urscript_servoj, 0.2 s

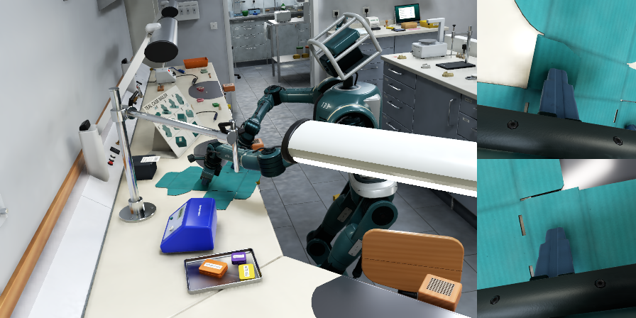R joints 86 34 -100 107 55 -77 90, 512 -126 894, 46 -8 -88, -17 -98 0, 0. L joints 80 26 -88 75 80 -52 45, 620 53 908, 38 -40 -84, -17 -92 36, 0. Torso joints 384. Base. Camera 299 1735 1715, 9 -92 -39, -99 -7 -8
servoj([1.4982, 0.5973, -1.7481, 1.8701, 0.9524, -1.3505, 1.5690]) # right
rq_move(255) # right
servoj([1.3928, 0.4601, -1.5353, 1.3162, 1.3916, -0.9085, 0.7822]) # left
rq_move(255) # left
set_torso([0.384])
set_base([0.000, 0.000, 0.0000])

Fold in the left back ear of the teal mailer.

servoj([1.4870, 0.5935, -1.7536, 1.8565, 0.9521, -1.3346, 1.5627]) # right
servoj([1.3714, 0.4398, -1.5414, 1.3010, 1.3728, -0.8883, 0.7924]) # left
